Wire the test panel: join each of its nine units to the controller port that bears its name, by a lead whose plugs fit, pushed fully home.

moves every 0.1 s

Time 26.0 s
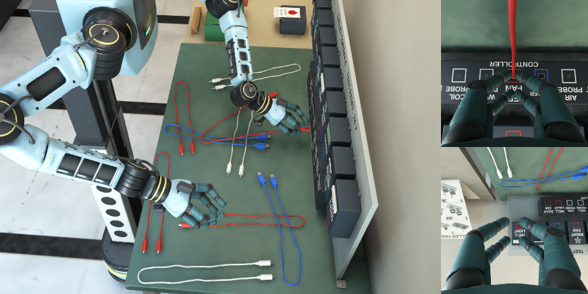C550 R495721387585553493509500600014t519485631i519515631m481515631r481485631e398636382 L563753488585553492509500600002t518507631i519489632m481493631r481507631e501683556

L500500501
Lt500495498i500508497m500505498r500495498
Li500509497
L503500500500499500500e502497495
L507499500
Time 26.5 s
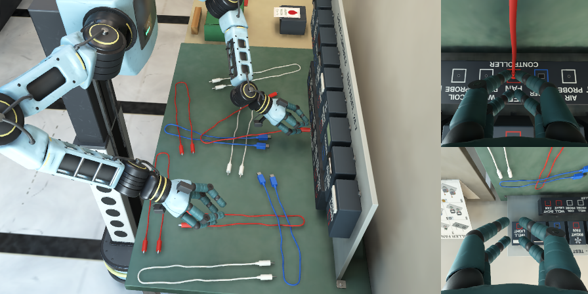C550 R495721387585553493509500600014t519485631i519515631m481515631r481485631e398636382 L563753488584553492509500600002t518507631i519489632m481494630r481506630e501683555

L511500500
L513501501
L514501501i500508497m500504498r500496498
L514502501
Li500507497
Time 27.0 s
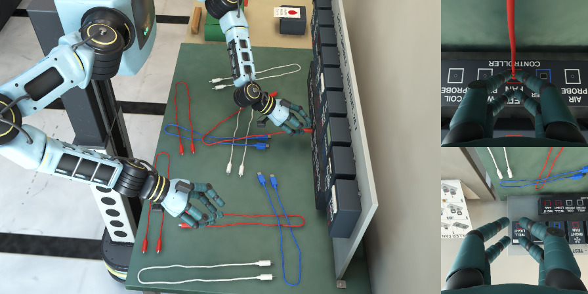C550 R495721388585553493509500600014t519485631i519515631m481515631r481485631e398636382 L565754488584554493509500600002t519507631i519489631m481494630r481506630e502682553

L512501501t500496499
hold
Li500507498
hold
Lt499495498i500508497m500505498r500495498
L507501501i500509497
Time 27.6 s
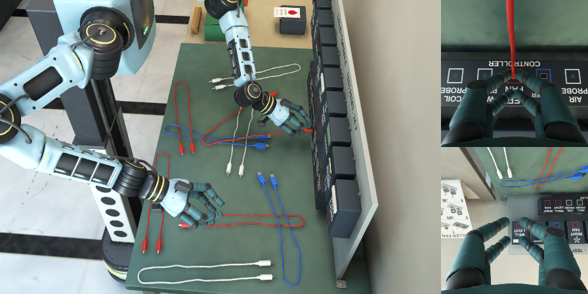C550 R494720388585553493509500600014t519485631i519515631m481515631r481485631e398636382 L565753488584554493509500600002t519507631i519489631m481494630r481506630e502682553

L502500502m500506498r500494498
L498500502
L496500502
L496500502
hold
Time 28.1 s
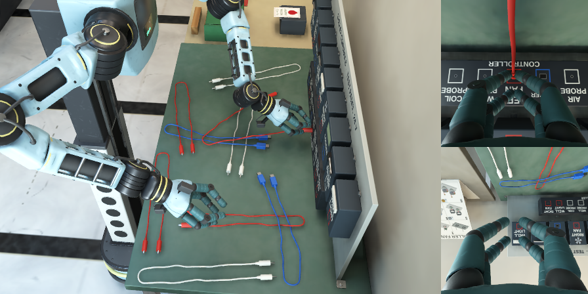C550 R496721387584553493509500600014t519485631i519515631m481515631r481485631e398636382 L565754488584553493509500600002t518507631i519489631m481494631r481506631e502683554

Li500508497m500505498r500495498
Lt500496499i500507498m500503499r500497499
hold
hold
Lt500499499i500505498m500501499r500499499
Lt500503500i500500499m500496500r500504500
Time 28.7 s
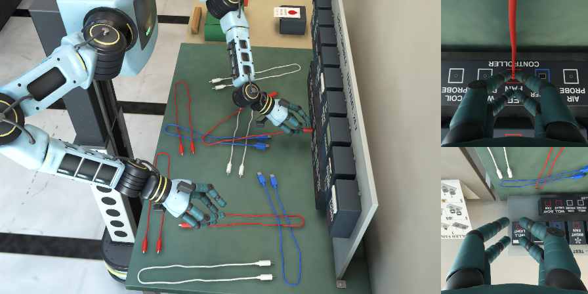C550 R496721387585553493509500600014t519485631i519515631m481515631r481485631e398636382 L564754488585553493509500600002t518507631i519489632m481493631r481507631e502683554

Lt500507500i500497499m500493500r500507500
Lm500493500r500507500
Li500497500
L499499501
hold
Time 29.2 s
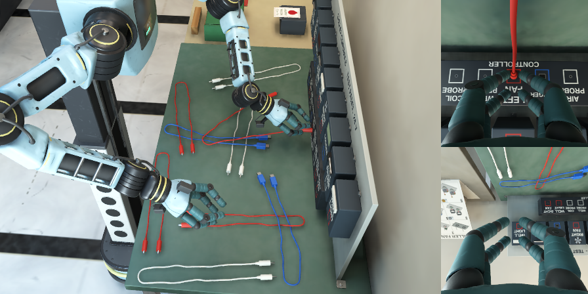C550 R496721387585553493509500600014t519485631i519515631m481515631r481485631e398636382 L564754488584553493509500600012t518514631i519486631m481486631r481514631e502683555

L498499501
L494495501
L488490502
L479484503
L470479505e504493516
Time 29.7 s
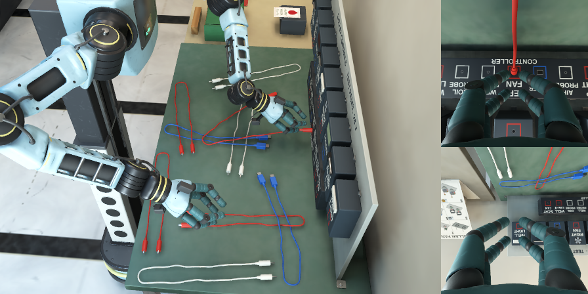C550 R496721387585553493509499600014t519485631i519515631m481515631r481485631e398636382 L559750489584553493509500600012t518514631i519486631m481486631r481514631e502682557

L462477511500498500500e503494519
L457478519500495500500e500497521
L461486535500489500500e496502524
L468495549500483499500e492505525
L477503559500479499500e489507525
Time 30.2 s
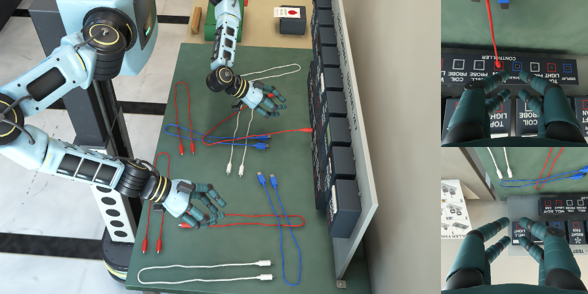C550 R495721387585553493509499600014t519485631i519515631m481515631r481485631e398636382 L544744502585553504495500600012t518514631i519485631m481486631r481514631e502681568

L482508563500477500500e488507525
L485510564500477500500
L486511564501477500500
L487511563501478500500
L489511559501479500500
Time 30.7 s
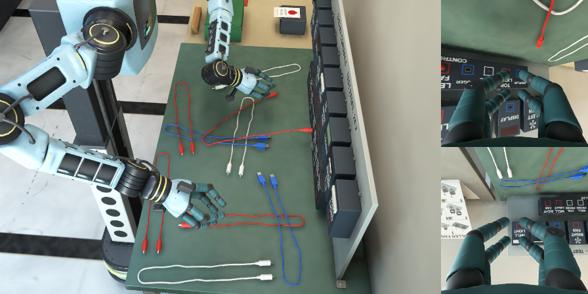C550 R496721387585553493509499600014t519485631i519515631m481515631r481485631e398636382 L538748529579553531463500593012t518514631i519485631m481486631r481514631e496684579

L496513551501483500500e491500518
L502514540500488500500
L508513527500493499500
L510511516
L508508509
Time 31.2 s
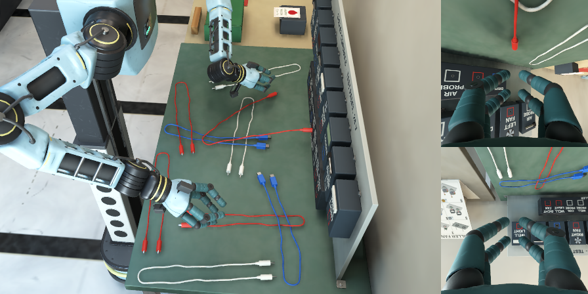C550 R496721388584553493509500600014t519485631i519515631m481515631r481485631e398636382 L540753543574553542450500587012t518514631i519485631m481486631r481514631e493684585

hold
hold
L499500501
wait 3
L501508502
L503518503
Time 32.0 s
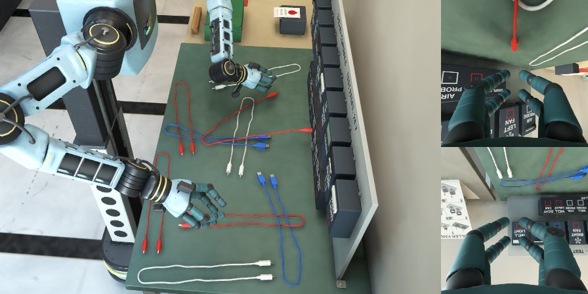C550 R496721387584553493509500600014t519485631i519515631m481515631r481485631e398636382 L541755544574553542450500587012t518514631i519485631m481486631r481514631e493684585

L504526504500500501500
L504530503
L503528503
L502525503
L501519502
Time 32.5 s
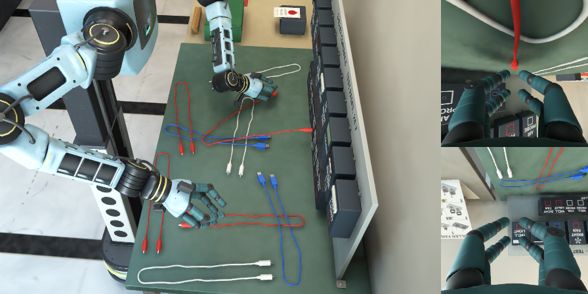C550 R496721387584553493509500600014t519485631i519515631m481515631r481485631e398636382 L543767545573553543450500587012t518514631i519485631m481486631r481514631e491689580

L500514501
L500508501
L499504501
hold
hold
L499501501500501500500
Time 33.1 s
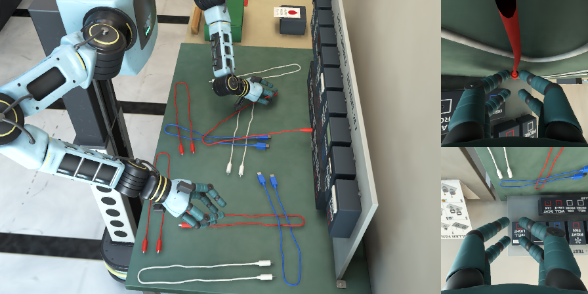C550 R496721387585553493509500600014t519485631i519515631m481515631r481485631e398636382 L543770545573553542450500587012t518514631i519486631m481486631r481514631e490691578

hold
hold
hold
hold
Lt500497500i500502500m500502500r500498500
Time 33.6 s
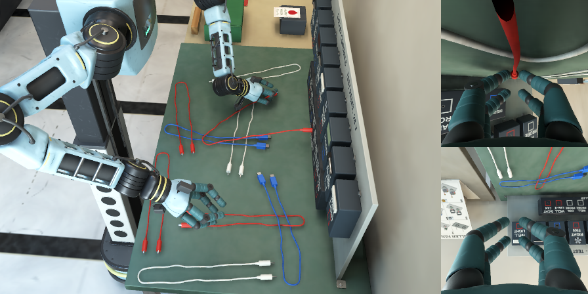C550 R495721387585553493509500600014t519485631i519515631m481515631r481485631e398636382 L544771545574553542451500587012t518514631i519486631m481486631r481514631e490691578

Lt500494500i500505500m500504500r500496500
Lm500504500r500496500
Lt500494500i500505500m500504500r500496500
Lt500494499i500506499m500504500r500496500
Lt500499499i500501499m500504500r500496500
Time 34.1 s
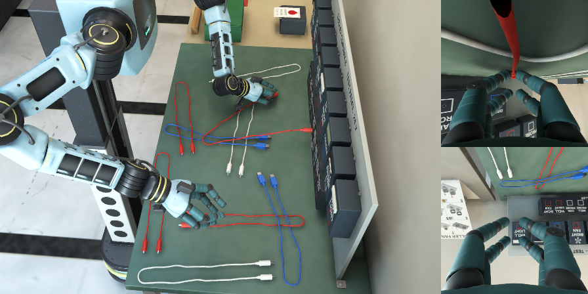C550 R495721387585553493509499600014t519485631i519515631m481515631r481485631e398636382 L543770545574553541451500587004t518508632i519487632m481490631r481510631e490691578

Lm500504500r500496500
L499502502m500504500r500496500
Lt500495498i500507497m500503498r500497498
Lt500492497i500512496m500507496r500493496
Lm500507496r500493496
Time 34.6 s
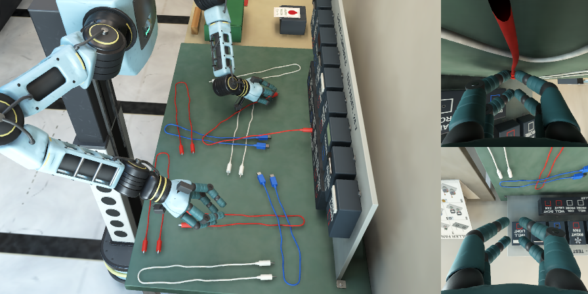C550 R495721387585553493509499600014t519485631i519515631m481515631r481485631e398636382 L544771545574553541451500587003t518507630i519487631m481494630r481506630e490691578

Lt500494498
hold
hold
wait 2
L499493502
L498485502
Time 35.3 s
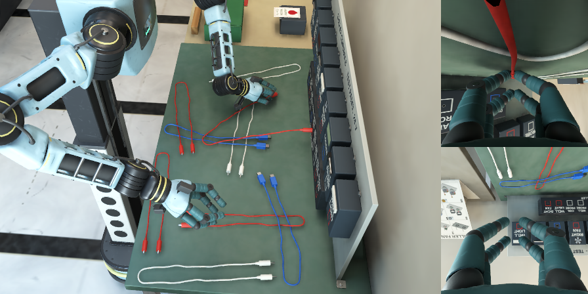C550 R496721387585553493509499600014t519485631i519515631m481515631r481485631e398636382 L543770545574553541451500587002t518506631i519488631m481494630r481506630e490690578

L498471502500502500500t500495498i500510497m500505498r500495498
L497461502500506500500t500497499i500507498m500502499r500498499
L493456503500515500500t500496499m500503499r500497499
L489456505500524500500t500495498i500509497m500504498r500496498e497464547
L487459507500531499500i500510496m500505498r500494498e491458552
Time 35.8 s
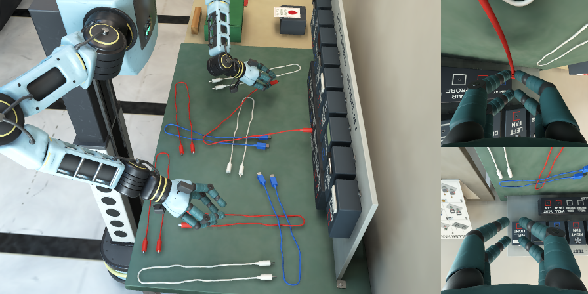C550 R496721387585553493509499600014t519485631i519515631m481515631r481485631e398636382 L541753545580554526469500595002t518507631i519488632m481494630r481506630e491681591

L488460510500533499500t500494497i500511495m500507497r500493497
L494456518500530500500
L502450526501526500500
L513447534500517499500
L523448537500509499500
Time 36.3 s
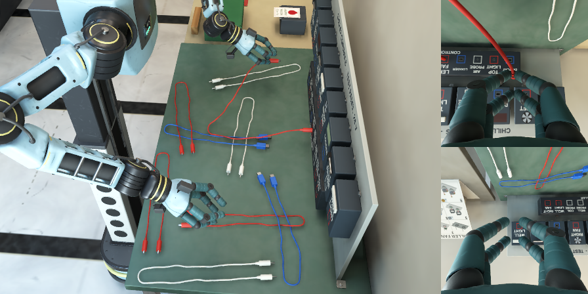C550 R496721388585553493509500600014t519485631i519515631m481515631r481485631e398636382 L542733555584554494507500600002t518506631i519488631m481494630r481506630e479660615

L533456535
L541465529
L544480518
L543492508
L535500501e522500490
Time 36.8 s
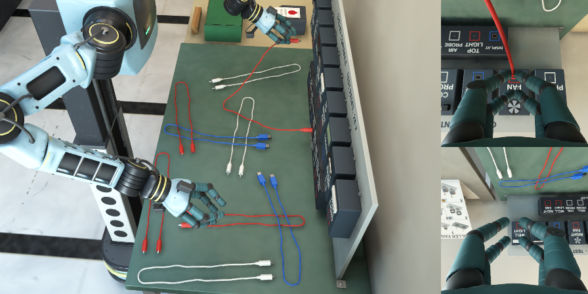C550 R495721388585553492509500600014t519485631i519515631m481515631r481485631e398636382 L560722564584554493508500600002t518507631i519488631m481494630r481506630e473652619

L526503500
L514502499
L506501500
Lt500495498i500508497m500504498r500496498
Lt500496499i500507498m500503499r500498499
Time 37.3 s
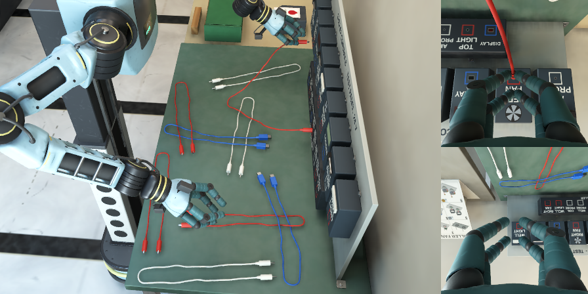C550 R495721388585553493509500600014t519485631i519515631m481515631r481485631e398636382 L565723563584554493508500600002t518507631i519488631m481494630r481506630e478652617

hold
hold
hold
L502498500
L504498500
L507498500499501499500
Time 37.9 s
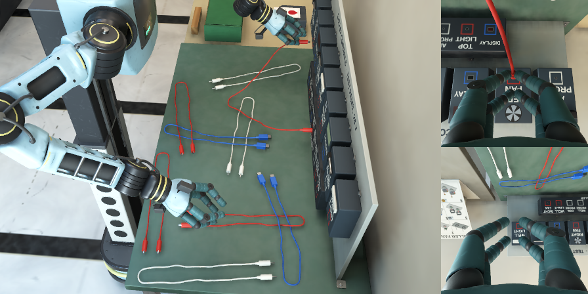C550 R496721388584553492509500600014t519485631i519515631m481515631r481485631e398636382 L566723563584554493508500600002t518507631i519488632m481493630r481507630e478652616

L507498499
L507499499
L506499499
hold
hold
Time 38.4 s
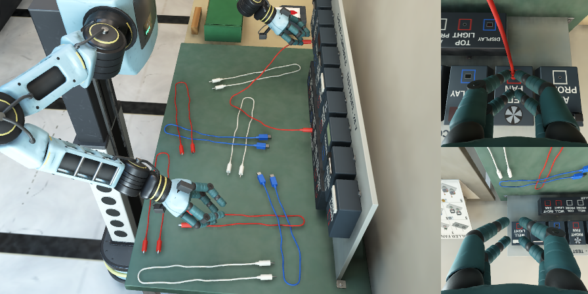C550 R495721388585553493509500600014t519485631i519515631m481515631r481485631e398636382 L569722563584553492509500600002t518507631i519488632m481493630r481507630e480652616

hold
Lt500495498i500509497m500505498r500495498
Li500510496
L501499501t500494497m500506497r500494497
L504499501
L507498501501499500500t500495498m500505498r500495498
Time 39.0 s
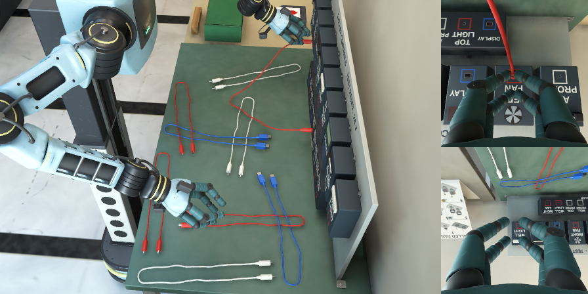C550 R495721388585553493509500600014t519485631i519515631m481515631r481485631e398636382 L570722563584553492509500600002t518506631i519488632m481494630r481506630e480652615

L511499501i500509496m500504498
L514500500i500508497m500504499r500496499
L515502500
L516502500t500496499m500503499
hold
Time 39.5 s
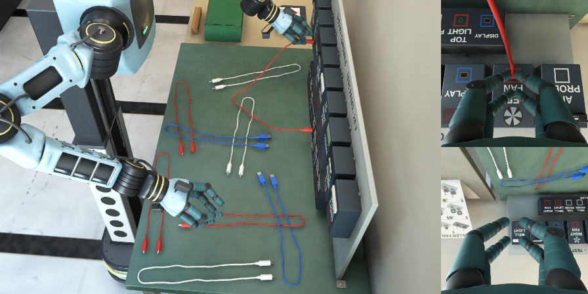C550 R494720388585553493509500600014t519485631i519515631m481515631r481485631e398636382 L572722563584554493508500600002t519506631i519488631m481494631r481507631e482652614

L512503500
Li500507498r500497498
L511502500
hold
Lt499495498i500508498m500504498r500495498
L506502500i500509498m500505498
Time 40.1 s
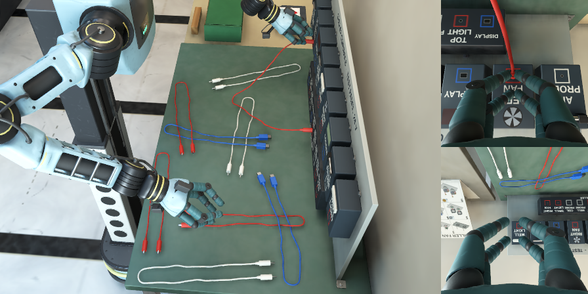C550 R494720388585553493509500600014t519485631i519515631m481515631r481485631e398636381 L572722563584554493508500600002t519506631i519488631m481494630r481507630e483652614

L502501501r500494498
L498501501i500510497
L496501501t500494498
hold
hold
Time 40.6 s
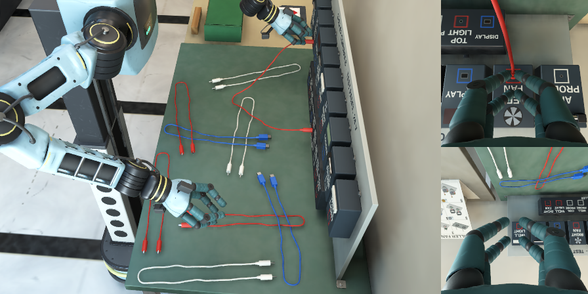C550 R496721388584553492509500600014t519485631i519515631m481515631r481485631e398636382 L571722563584554493508500600002t519507631i519488631m481494630r481506630e481652615

L498500501500500499500
hold
L498500500
hold
Lt500498498i500507497m500502498r500498498
L498500501t500503499i500502499m500497500r500504500
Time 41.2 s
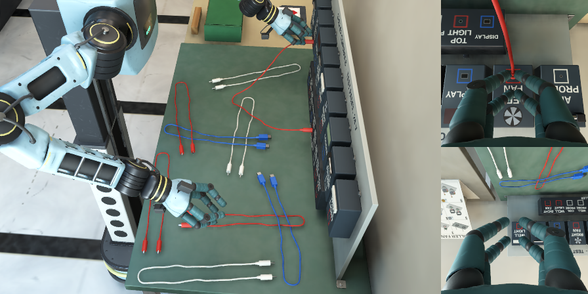C550 R496721388584553493509500600014t519485631i519515631m481515631r481485631e398636382 L571722563585553493508500600002t519507631i519488632m481493630r481506630e481653615

Lt500507500i500498500m500493501r500508501
Lt500507500i500497500m500493501
hold
hold
hold
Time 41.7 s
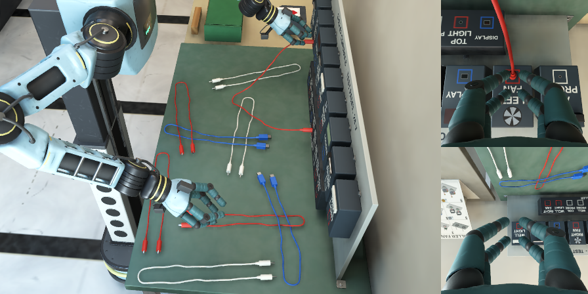C550 R496721388585553492509500600014t519485631i519515631m481515631r481485631e398636382 L571723563585553493508500600013t519514631i519485631m481486631r481514631e481653615

L498498500
L493495500
L486489501
L476482502
L468478503499501500500
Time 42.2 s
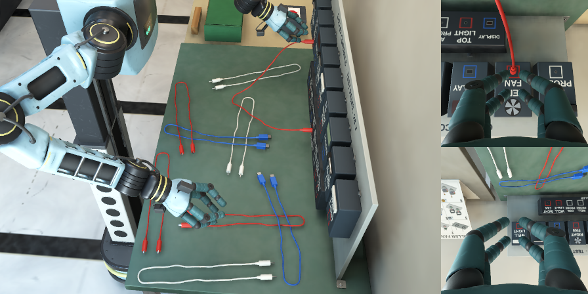C550 R496721388585553493509500600014t519485631i519515631m481515631r481485631e398636382 L566718564585553493508499600013t519515631i519485631m481486631r481514631e477651617

L463480504499510500500
L463487505499519500500
L468496504500528500500
L475504504500531500500
L482507503500530500500
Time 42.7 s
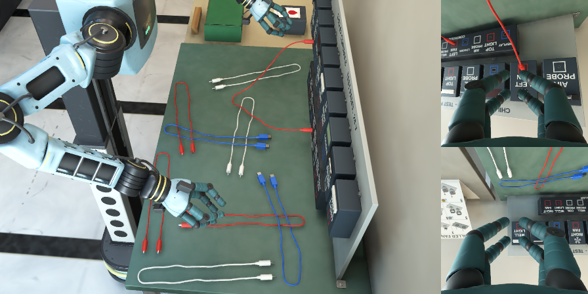C550 R495721388585553493509500600014t519485631i519515631m481515631r481485631e398636382 L552715565578553467539500592013t519515631i519485631m481486631r481514631e459647624

L487508503500526500500
L490507502499523499500
L490507502499525499500
L487509502500529500500
L484512503501533501500
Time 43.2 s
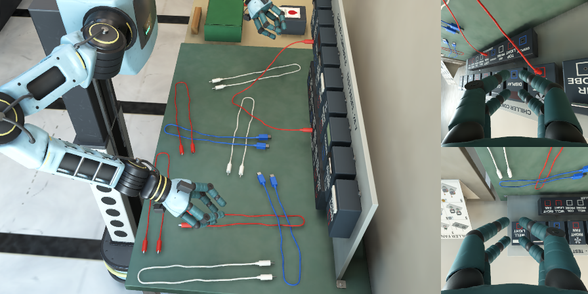C550 R495721388585553493509500600014t519485631i519515631m481515631r481485631e398636382 L547718565559552439572499569013t519515631i519485631m481486631r481514631e456647625

L484512503501534501500
Re500500499 L484512503500535500500e519511495
L484511502500534500500e522514493
L484511502500534501500
L484510502500534501500
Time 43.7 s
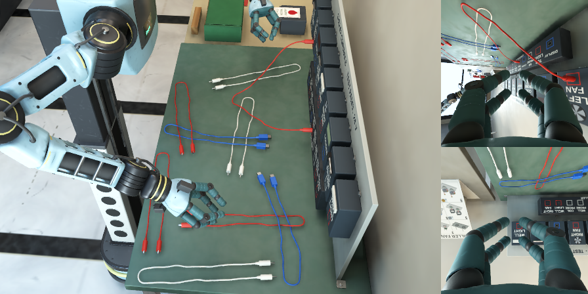C550 R496721388585553492509500600014t519485631i519515631m481515631r481485631e398635381 L539724566521553418597500524013t519515631i519485631m481486631r481514631e464651622

L484510502500535500500
L484511501500535500500
L485511501500535500500
L485511501500535500500
L483511501500534500500
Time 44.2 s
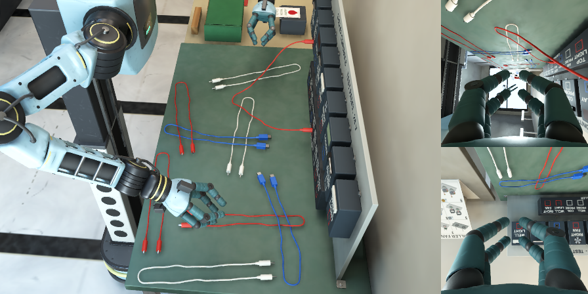C550 R496721388584553492509500600014t519485631i519515631m481515631r481485631e398635381 L532729567477553418596500472013t519515631i519485631m481486631r481514631e478659615

L482512501500534500500
L480514501500535500500
L478516502501535500500e530509473
L473520502501535500500
L469524503501535500500
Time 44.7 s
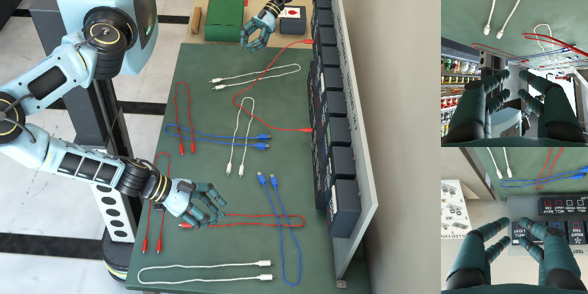C550 R496721388584553492509500600014t519485631i519515631m481515631r481485631e398635381 L521736568439553441570500428013t519515631i519485631m481486631r481514631e490664604

L464529504500535500500
L461533505500534499500
L460533503500528499500
L463531500501521499500
L469525498501513500500
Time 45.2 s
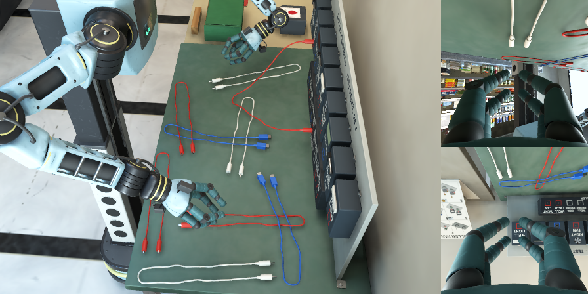C550 R496721388584553492509500600014t519485631i519515631m481515631r481485631e398635382 L505750570420553471534500406013t519515631i519485631m481486631r481514631e493669598

L477518497
L485511497
L491506498
hold
hold
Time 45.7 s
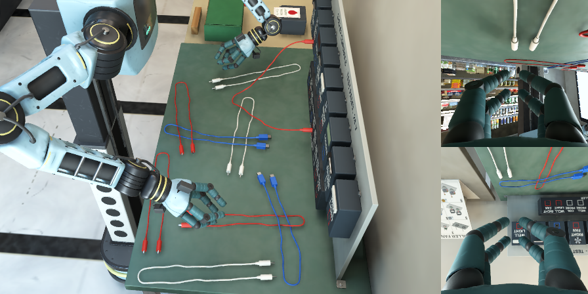C550 R496721388584553492509500600014t519485631i519515631m481515631r481485631e398635382 L500754569419553474531500405013t519515631i519485631m481486631r481514631e492671599

hold
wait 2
L498508500
L497518499
L495526499
L495530499
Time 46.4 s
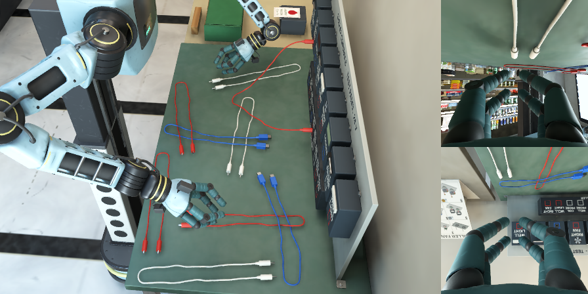C550 R496721388584553492509500600014t519485631i519515631m481515631r481485631e398635382 L499761569419553474531500405013t519515631i519485631m481486631r481514631e492675596

L496528499
L496525499
L497519499
L498514500
L499509500
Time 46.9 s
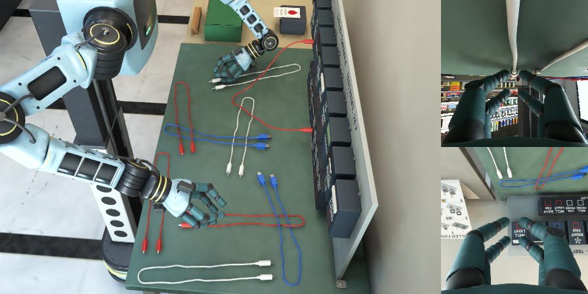C550 R496721388584553493509500600014t519485631i519515631m481515631r481485631e398635382 L498770569419553474531500405013t519515631i519485631m481486631r481514631e493683587

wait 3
Li500501500
hold
hold
Lt500495500i500506500m500505500r500495500
L499501501
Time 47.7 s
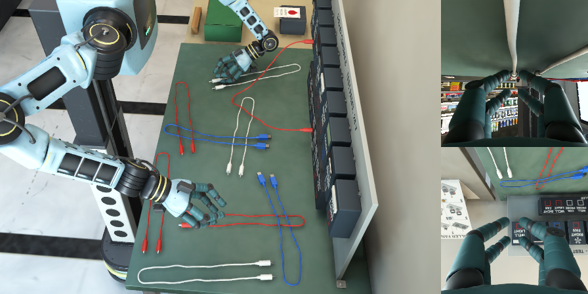C550 R496721388585553493509500600014t519485631i519515631m481515631r481485631e398636381 L498770569419553474531501405010t519513631i519486632m481488631r481512631e493683586

L500502501m500505500r500494500
Lt500495500i500507499m500505500r500494500
L500501499t500495500i500508499m500505500r500494500
Lt500497500m500505500
Lt500498499i500508497m500504498r500496498
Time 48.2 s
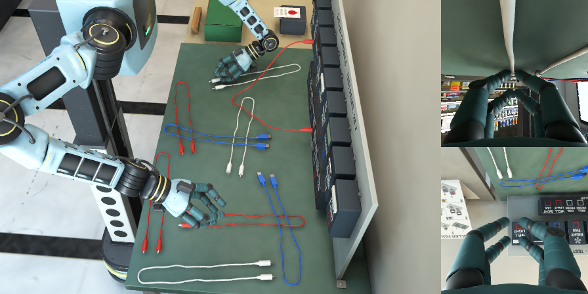C550 R495721388585553493509500600014t519485631i519515631m481515631r481485631e398636381 L498770569419553474531501405004t519508632i519487633m481493632r481506632e493683586

Lt500496497i500513494m500508495r500492495
Lm500508495
L499501500t500493497i500514494m500510495r500490495
Li500513495m500509496
hold
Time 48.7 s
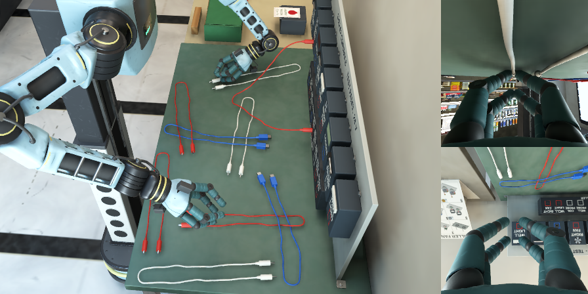C550 R495721388585553493509500600014t519485631i519515631m481515631r481485631e398636381 L498770569419553474531501405002t519508631i519489632m481494630r481505630e493683586

Lr500491496
hold
hold
L499500501500500500500
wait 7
Lt500494498i500512495
Lt500497498i500508496m500504498r500496498
Lt500503500i500500499m500497500r500504500
